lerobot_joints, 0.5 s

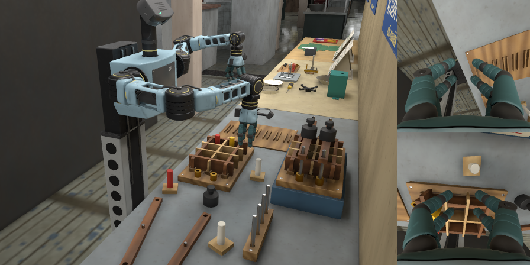R joints 90 22 -87 85 -90 93 -32, 494 -51 137, -2 0 -100, 10 -99 0, 38, tips 19 -27 131, 19 28 131, -19 27 131, -19 -27 131. L joints 79 118 -65 120 -78 100 -16, 272 498 217, 0 1 -100, 94 -35 0, 28, tips 18 22 131, 19 -22 131, -19 -22 131, -19 21 131. Torso joints 685. Base. Camera 797 -1253 693, -36 85 -39, 92 39 0
{"right_j1.pos": 89.5, "right_j2.pos": 21.8, "right_j3.pos": -87.0, "right_j4.pos": 85.3, "right_j5.pos": -89.9, "right_j6.pos": 93.0, "right_j7.pos": -32.2, "right_grip.pos": 34, "right_thumb_x.pos": 19.1, "right_thumb_y.pos": -27.0, "right_thumb_z.pos": 131.0, "right_index_x.pos": 18.6, "right_index_y.pos": 27.5, "right_index_z.pos": 131.3, "right_middle_x.pos": -18.6, "right_middle_y.pos": 26.9, "right_middle_z.pos": 131.0, "right_ring_x.pos": -18.6, "right_ring_y.pos": -27.2, "right_ring_z.pos": 130.6, "left_j1.pos": 79.0, "left_j2.pos": 117.5, "left_j3.pos": -65.0, "left_j4.pos": 119.8, "left_j5.pos": -78.4, "left_j6.pos": 100.4, "left_j7.pos": -15.9, "left_grip.pos": 25, "left_thumb_x.pos": 18.5, "left_thumb_y.pos": 22.1, "left_thumb_z.pos": 130.7, "left_index_x.pos": 18.6, "left_index_y.pos": -22.2, "left_index_z.pos": 131.1, "left_middle_x.pos": -18.6, "left_middle_y.pos": -22.1, "left_middle_z.pos": 130.9, "left_ring_x.pos": -18.6, "left_ring_y.pos": 21.4, "left_ring_z.pos": 130.7, "t1.pos": 685.1, "forward.pos": 0.0, "left.pos": 0.0, "turn_left.pos": 0.0}

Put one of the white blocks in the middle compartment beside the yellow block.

{"right_j1.pos": 86.5, "right_j2.pos": 20.9, "right_j3.pos": -88.9, "right_j4.pos": 76.4, "right_j5.pos": -93.0, "right_j6.pos": 88.8, "right_j7.pos": -41.6, "right_grip.pos": 35, "right_thumb_x.pos": 19.1, "right_thumb_y.pos": -26.9, "right_thumb_z.pos": 131.0, "right_index_x.pos": 18.6, "right_index_y.pos": 27.8, "right_index_z.pos": 130.5, "right_middle_x.pos": -18.6, "right_middle_y.pos": 26.6, "right_middle_z.pos": 130.5, "right_ring_x.pos": -18.6, "right_ring_y.pos": -27.3, "right_ring_z.pos": 130.6, "left_j1.pos": 79.0, "left_j2.pos": 117.6, "left_j3.pos": -65.0, "left_j4.pos": 119.8, "left_j5.pos": -78.4, "left_j6.pos": 100.4, "left_j7.pos": -16.0, "left_grip.pos": 25, "left_thumb_x.pos": 18.5, "left_thumb_y.pos": 22.5, "left_thumb_z.pos": 130.7, "left_index_x.pos": 18.6, "left_index_y.pos": -21.9, "left_index_z.pos": 131.0, "left_middle_x.pos": -18.6, "left_middle_y.pos": -21.9, "left_middle_z.pos": 130.8, "left_ring_x.pos": -18.6, "left_ring_y.pos": 21.6, "left_ring_z.pos": 130.9, "t1.pos": 685.2, "forward.pos": 0.0, "left.pos": 0.0, "turn_left.pos": 0.0}
